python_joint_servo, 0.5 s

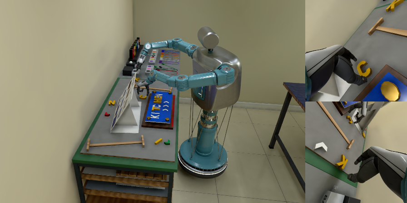R joints 73 87 -70 79 121 -53 -81, 491 -556 936, 28 -20 -94, 59 81 0, 24, tips 15 19 124, 15 74 125, 6 43 75. L joints 87 -11 -92 59 53 -56 46, 553 -172 875, 0 0 -100, -82 57 0, 43, tips 16 -6 124, 15 -84 125, 6 -44 74. Torso joints 267. Base. Camera 1015 1512 1820, -27 -82 -50, -95 30 2
right.servo_j([1.266, 1.527, -1.217, 1.382, 2.110, -0.924, -1.422])
right.gripper.move(0.024)
right.move_thumb(0.015, 0.019, 0.124)
right.move_index(0.015, 0.074, 0.125)
right.move_middle(0.006, 0.043, 0.075)
left.servo_j([1.516, -0.199, -1.603, 1.034, 0.932, -0.978, 0.805])
left.gripper.move(0.043)
left.move_thumb(0.016, -0.006, 0.124)
left.move_index(0.015, -0.084, 0.125)
left.move_middle(0.006, -0.044, 0.074)
torso.move(0.267)
base.move(0.000, 0.000, 0.000)

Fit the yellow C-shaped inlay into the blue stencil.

right.move_thumb(0.015, 0.020, 0.125)
right.move_index(0.015, 0.073, 0.125)
left.servo_j([1.482, -0.207, -1.616, 1.006, 0.910, -0.949, 0.804])
left.move_thumb(0.015, -0.007, 0.125)
left.move_index(0.015, -0.086, 0.125)
left.move_middle(0.005, -0.044, 0.074)
